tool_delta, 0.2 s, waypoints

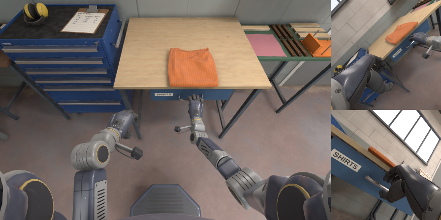R 145 715 515, -1 57 82, 0 -82 57, 32, tips 15 23 124, 21 70 125, 4 70 125, -13 71 122, -28 73 110. L -130 541 266, 6 96 27, -22 28 -94, 46, tips 15 -16 124, 21 -77 125, 4 -77 125, -13 -78 121, -28 -80 110. Base. Head 0 57. Camera 776, 0 84 54, 100 0 0

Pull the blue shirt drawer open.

R500500508500500500501t500500500i500499500m500501500r500499500l500500500 L500500500500500500499t500500500i500500500m500499500r500501500l500500500 B500500500 E500499
